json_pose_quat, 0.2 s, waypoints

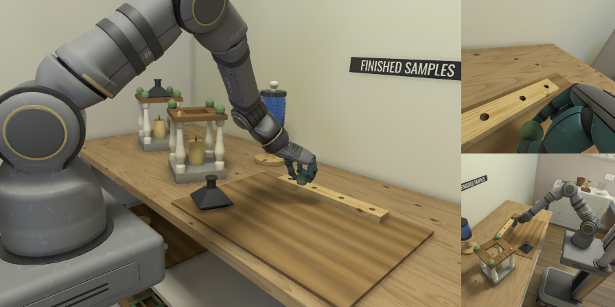R 599 -16 899, 40 17 -90, 39 -92 0, 13, tips 13 22 104, 13 56 105, 6 38 53. Base. Camera -38 -480 1199, 63 72 -30, 76 -65 2
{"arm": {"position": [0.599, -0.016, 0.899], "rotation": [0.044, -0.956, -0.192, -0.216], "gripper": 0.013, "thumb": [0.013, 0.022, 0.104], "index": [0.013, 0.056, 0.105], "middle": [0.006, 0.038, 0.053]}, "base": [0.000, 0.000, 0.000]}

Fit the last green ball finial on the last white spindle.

{"arm": {"position": [0.547, 0.073, 0.953], "rotation": [0.065, -0.931, -0.290, -0.212], "gripper": 0.000, "thumb": [0.014, 0.031, 0.102], "index": [0.014, 0.047, 0.103]}}
